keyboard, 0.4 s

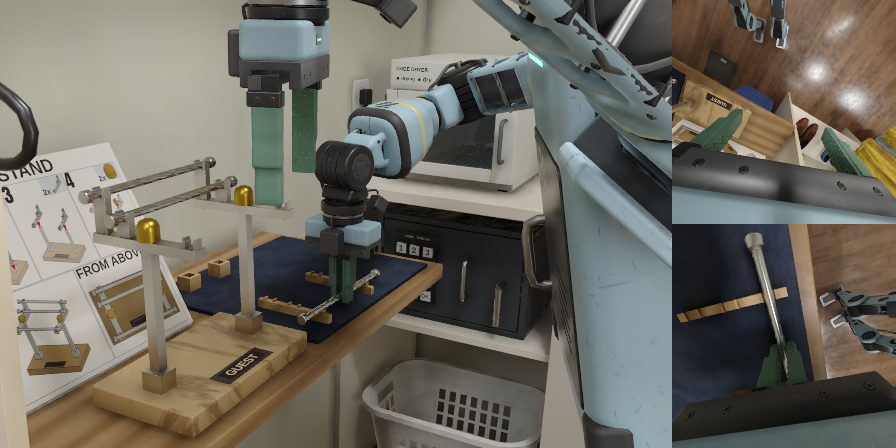R 17 433 1107, 1 100 0, 87 -1 -50, 9. L -37 128 597, 0 100 0, -17 0 -98, 110. Base. Camera 462, 0 28 96, 100 -2 0

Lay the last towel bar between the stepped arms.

R> r11 s2 x9
